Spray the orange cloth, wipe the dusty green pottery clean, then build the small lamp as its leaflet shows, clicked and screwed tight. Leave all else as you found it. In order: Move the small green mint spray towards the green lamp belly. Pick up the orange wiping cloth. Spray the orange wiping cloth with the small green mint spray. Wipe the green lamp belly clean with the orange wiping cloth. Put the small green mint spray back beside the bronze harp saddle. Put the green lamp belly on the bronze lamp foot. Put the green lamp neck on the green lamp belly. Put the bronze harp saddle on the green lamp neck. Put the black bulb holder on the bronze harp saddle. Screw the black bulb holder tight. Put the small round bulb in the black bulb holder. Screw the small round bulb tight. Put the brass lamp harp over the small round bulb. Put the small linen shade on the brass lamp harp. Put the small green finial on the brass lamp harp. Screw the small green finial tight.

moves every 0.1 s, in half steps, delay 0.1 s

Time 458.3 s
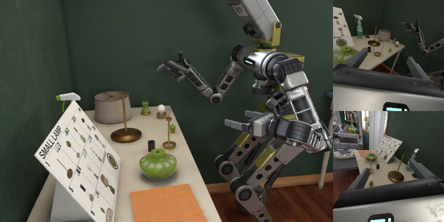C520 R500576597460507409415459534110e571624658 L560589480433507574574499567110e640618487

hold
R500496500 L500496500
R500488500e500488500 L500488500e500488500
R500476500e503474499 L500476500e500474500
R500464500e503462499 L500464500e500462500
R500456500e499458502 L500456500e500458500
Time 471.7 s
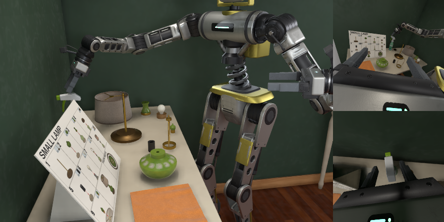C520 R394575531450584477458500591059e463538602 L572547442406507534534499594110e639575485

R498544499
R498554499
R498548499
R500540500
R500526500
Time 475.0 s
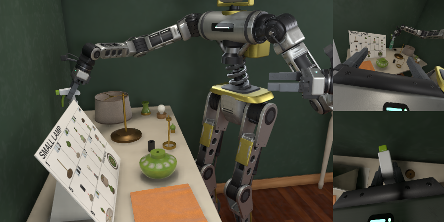C520 R394583531451584477457500590025e464541602 L572547442406507534534499594110e639575485

R570436499504468512500
R597446499504462512500
R608460497503464509500
R615472497504466505500
R618480497506466502500
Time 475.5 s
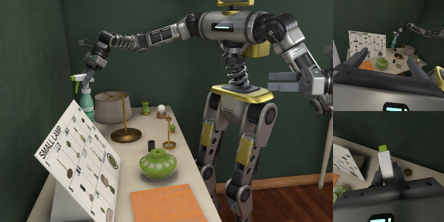C520 R413568531450579465434492575025e465538617 L572547442406507534534499594110e639575485

R618486499504466501500
R620494501506464499500
R621502502505462496500
R621508502503462495500
R620520503503458495500
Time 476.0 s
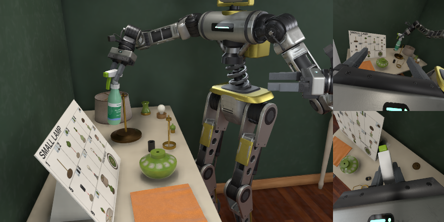C520 R446565531464581454414489549025e467536627 L572547442406507534534499594110e639575485

R618532507504454491500
R607542509502454487500
R587548510500456486500
R563552511501464488500
R533554508500478493500
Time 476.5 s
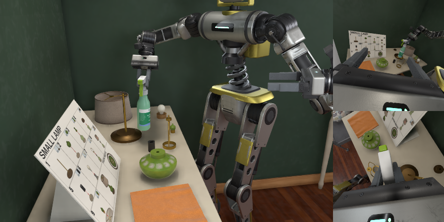C520 R475575533492584446401497510025e471537634 L572547442406507534534499594110e639575485

R515550503501490496500
R504540501501496498500
R502530501
R501522503
R502512501
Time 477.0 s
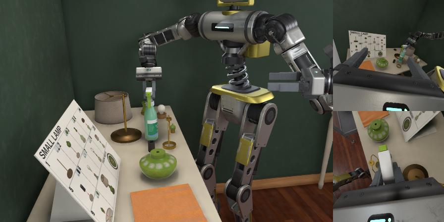C520 R480587534501584446400500499025e473540636 L572547442406507534534499594110e639575485

R500504500
R500500500
hold
hold
hold
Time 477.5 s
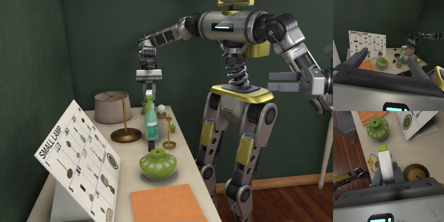C520 R480589534501584446400501499025e473541636 L572547442406507534534499594110e639575485

hold
hold
hold
R500500500500500500535
hold
